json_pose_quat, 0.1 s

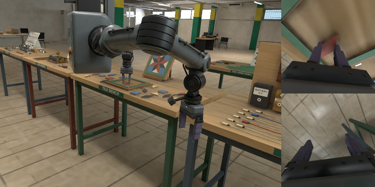R 332 -450 55, 0 0 -100, 0 100 0, 94. L 350 449 30, 0 0 -100, 94 -35 0, 36. Base. Camera -165 -1126 460, 36 88 -30, 93 -36 5
{"right": {"position": [0.332, -0.450, 0.055], "rotation": [0.000, 0.000, 1.000, 0.000], "gripper": 0.094}, "left": {"position": [0.350, 0.449, 0.030], "rotation": [0.001, -0.821, -0.571, 0.000], "gripper": 0.036}, "base": [0.000, 0.000, 0.000]}

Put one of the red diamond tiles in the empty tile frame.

{"left": {"gripper": 0.067}}
